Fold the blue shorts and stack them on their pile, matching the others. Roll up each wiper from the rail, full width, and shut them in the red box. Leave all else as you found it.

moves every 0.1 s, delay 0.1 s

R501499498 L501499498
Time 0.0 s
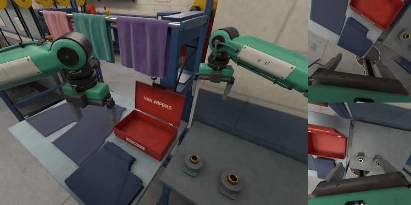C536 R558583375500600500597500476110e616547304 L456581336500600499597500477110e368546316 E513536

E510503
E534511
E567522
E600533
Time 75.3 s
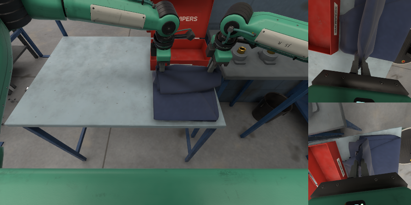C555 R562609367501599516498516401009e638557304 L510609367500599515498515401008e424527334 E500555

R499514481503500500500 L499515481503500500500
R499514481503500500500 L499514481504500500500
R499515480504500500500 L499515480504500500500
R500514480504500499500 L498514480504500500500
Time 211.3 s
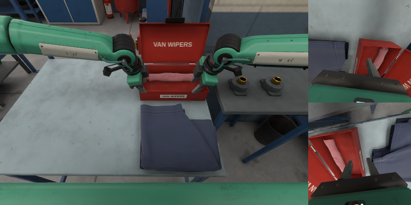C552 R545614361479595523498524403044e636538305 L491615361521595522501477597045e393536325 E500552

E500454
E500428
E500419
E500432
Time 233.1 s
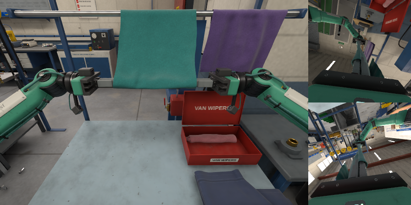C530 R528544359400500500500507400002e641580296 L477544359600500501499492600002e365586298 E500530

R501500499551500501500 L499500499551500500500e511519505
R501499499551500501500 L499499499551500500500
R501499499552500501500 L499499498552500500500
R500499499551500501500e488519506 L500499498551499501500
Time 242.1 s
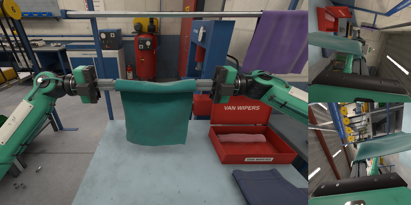C530 R528545355400500500500600499002e647569290 L477546355600500500500400501002e374604299 E500530

R501511469497500500500e512503481 L500511470498501500500
R501512470e511502482 L500512471497501500500
R501514472498499500500e509505483 L500514472497500500500
R501514473497500500500e508505483 L499515473498500500500
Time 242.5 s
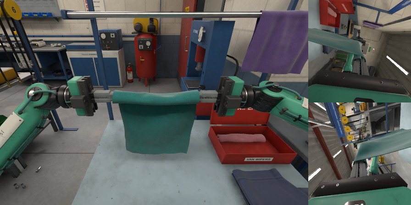C530 R529550344400500500500600496002e652570282 L478551344600500500500400506002e368607291 E500530

R500515472497500500500e508503483 L499515472498500500500
R500516472497500500500 L500516473497501500500
R500517474497499500500 L499517474497501500500
R501518475497499499500 L499519475497500500500
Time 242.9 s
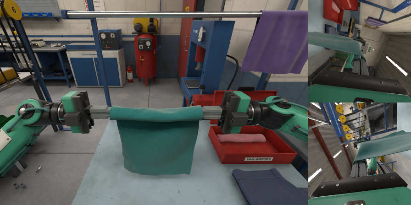C530 R529557332400499501499600491002e656571274 L478558333600500500500400510002e363610282 E500530

R500519475497499499500e505510485 L500520475497500500500
R500520475497500500500 L500521476497500500500
R501522477497500500500e505512483 L499522477497501500500
R500522478497500500500e504513484 L499522478497501500500
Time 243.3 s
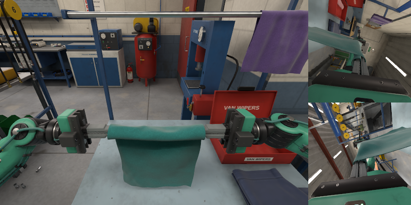C530 R529566323400500500500599486002e658575266 L477567323600500500500401514002e359613271 E500530

R500519482e502513487 L500519482
R500513487498500500500 L500514487498500501500
R501507493 L499507493
R500502497 L499502497
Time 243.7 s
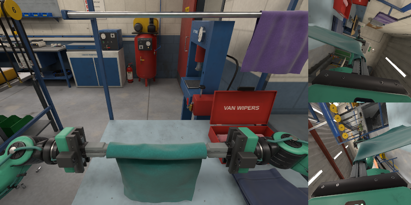C530 R529573316400500501500598483002e659579262 L477574316600500499500402518002e357614264 E500530

hold
hold
hold
hold
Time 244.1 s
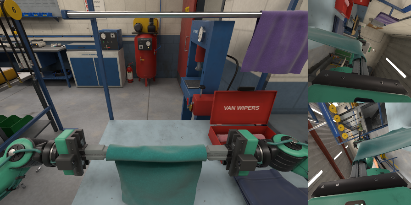C530 R529574316400500500500598483002e659579262 L477574316600500499501402518002e357614264 E500530

hold
hold
E500505
E500526
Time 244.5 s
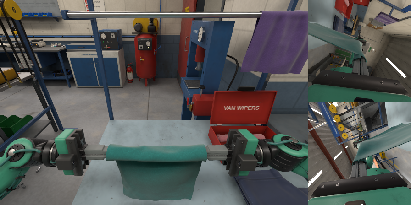C530 R529574316400500500500598483002e659579262 L477574316600500499501402518002e357614264 E500530

E500553
E500574
E500573
E500552
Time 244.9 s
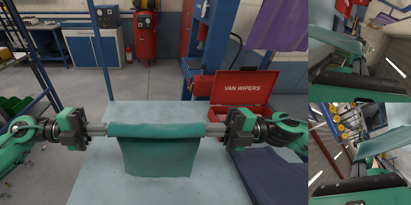C542 R529570318400500501500598483002e659575263 L478570318600500499501402518002e357610266 E500542

hold
hold
hold
hold
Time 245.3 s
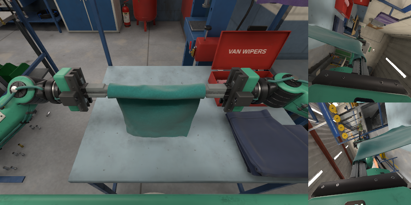C550 R529567319400500501500598483002e659573264 L478568319600500499501402518002e357608268 E500550

hold
hold
hold
hold
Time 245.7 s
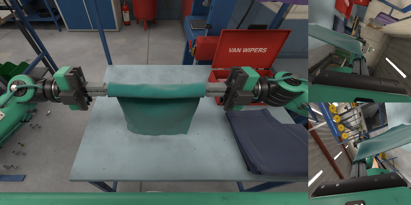C550 R529567319400500501500598483002e659573264 L478568319600500499501402518002e357608268 E500550

hold
hold
R501509498499500498500 L500509499499500501500
R500518498498500497500 L500518499498499502500e498499494
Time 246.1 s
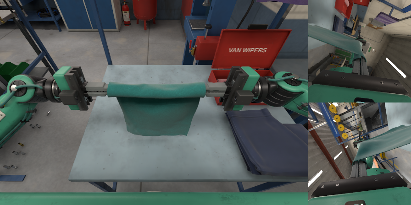C550 R529568319400500501500598483002e659573264 L478568319600500499501402518002e357608267 E500550

R500520503497500496500 L500519503498499504500
R500516510497500494500 L500516510497499505500
R500512523497500494500 L500512523497500505500
R499509532498500495500 L500509532498500505500
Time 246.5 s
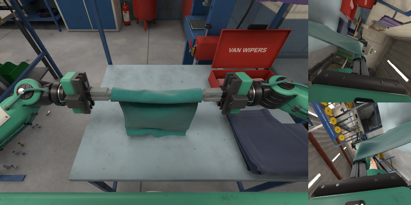C550 R529575322400507501507597479002e658574268 L478576323600506500506403521002e358607269 E500550

R499512533498500495500 L500511534498500506500
R499516529498500494500 L500515530498499506500
R500520526499501494500e491501520 L500520526499499506500
R500523525499501494500 L499523525499499506500
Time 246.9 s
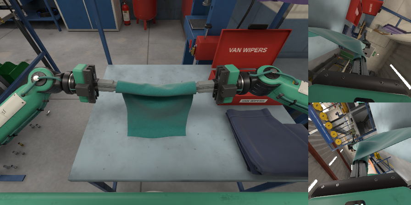C550 R529581336401514500514596476002e654576276 L478582336599514499513404524002e362608277 E500550

R500526525499501494500 L499526525498500506500
R500528525499500493500 L500527525498500506500
R500527524499500493500 L501528524499499506500
R500526524498501494500 L500527524499499507500
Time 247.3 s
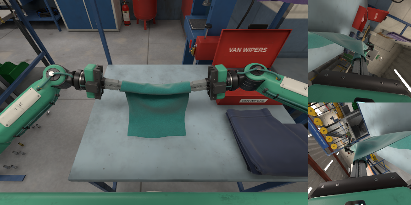C550 R529593347403523500522594474002e650578284 L478593347598522499521406526002e366610283 E500550

R499526524499501494500 L499526524499499507500
R499525524500500494500 L499524525499499506500
R500524525500500494500e487502519 L500524525500500506500e511499516
R500524525500501494500 L500524524500500506500
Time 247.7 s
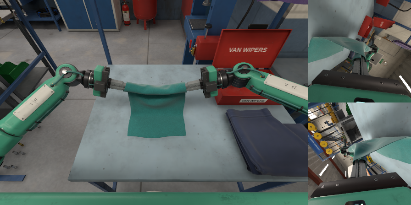C550 R529604357405531500530591472002e645580291 L478605358595530499529409528002e371611289 E500550

R500525524500501493500 L500524524500500506500
R499525524500500493500 L500525524500499506500
R500524524500500494500 L500525524500499506500
R500524524500500494500 L499524525501499506500
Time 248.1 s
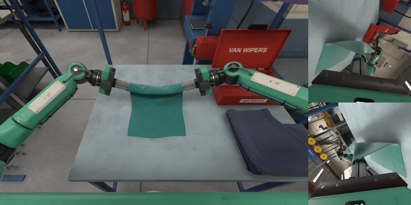C550 R529615368408539500538588472002e639583298 L479616368592538499537411528002e376612295 E500550

R500525524501500494500 L500524525501500506500
R499524524501500494500 L500524524500500506500
R500524524501500495500e480504519 L500524524500500506500
R500523525501501495500 L500524524501500505500
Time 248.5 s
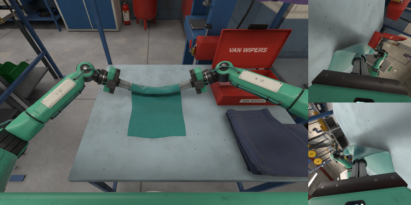C550 R529626378411546500545585473002e632585305 L479627379589546499544414527002e383612301 E500550

R500524525501500495500 L500523525501500505500
R499523524501500496500 L500523524501500505500
R500519520501500497500 L500518520501500504500
R500513514501500497500 L500513513
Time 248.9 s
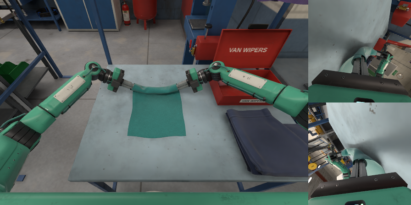C550 R529636389414551500549583474002e623588311 L479637390586551499549417526002e391611307 E500550

R500505506 L499506506
L500501501
R500499499
hold
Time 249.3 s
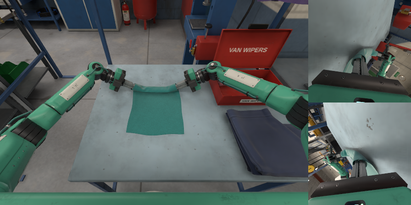C550 R529639392415553500551582474002e622588313 L479639392585552499550418526002e393612308 E500550

hold
hold
R500499499500500500515 L499499499500500501514
R500499499500500500506 L500499499500500501506
hold
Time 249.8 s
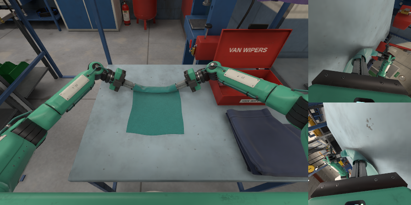C550 R529639392415553500551582474012e621588313 L479639392585553499551418526016e392611308 E500550

L500499499
hold
hold
R500498498 L499498499
R502497499 L498498499
